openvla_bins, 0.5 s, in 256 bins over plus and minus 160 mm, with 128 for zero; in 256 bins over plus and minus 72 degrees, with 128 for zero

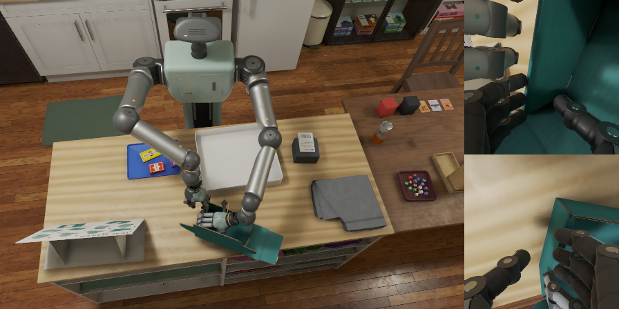R -151 230 1570, 3 63 78, 100 5 -8, 24, tips 0 -22 145, 23 22 148, 0 20 147, -23 20 147. L -129 316 1559, -80 27 53, 59 48 64, 30, tips 0 23 145, 23 -24 147, 0 -25 147, -23 -23 147. Base. Camera 1584, 4 -49 -87

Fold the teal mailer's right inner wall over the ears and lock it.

128 126 125 128 128 128 48 128 128 128 128 128 128 128 128 128 128 128 128 128 128 128 128 128 128 26 128 128 128 128 131 127 128 132 127 128 130 128 128 128 128
